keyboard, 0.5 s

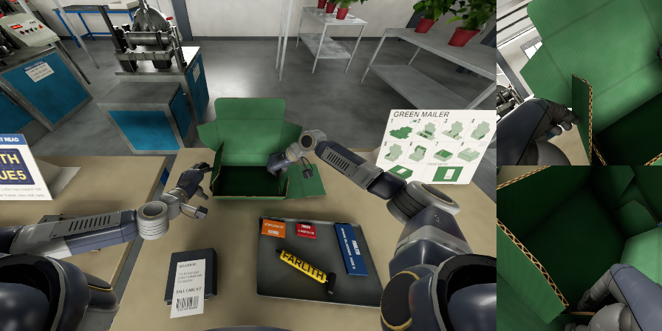R 127 579 439, 14 97 21, -99 15 0, 0, tips 15 36 125, 20 48 125, 4 48 123, -12 50 120, -27 48 108. L -147 509 343, 25 86 45, -11 48 -87, 93, tips 15 7 124, 21 -101 125, 4 -100 125, -13 -101 122, -27 -98 106. Base. Head 0 50. Camera 1377, 0 77 64, 100 0 0

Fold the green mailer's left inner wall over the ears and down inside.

L> d18 r1 s22 k1 q22 j8 thumb 0 -1 0 index 0 -3 -1 ring 0 1 0 little 0 -1 -2
